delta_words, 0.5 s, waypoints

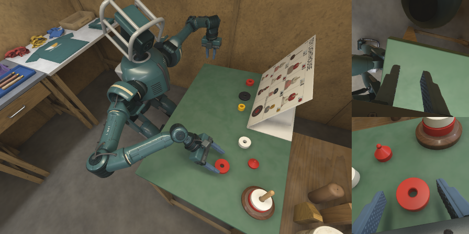R 91 648 253, 71 64 -30, -39 0 -92, 76. L 146 625 940, 0 100 1, 89 1 -46, 32. Base. Camera 1506, -10 79 60, 99 13 0

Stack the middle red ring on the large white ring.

R right 15 down 41 near 7 B500500500
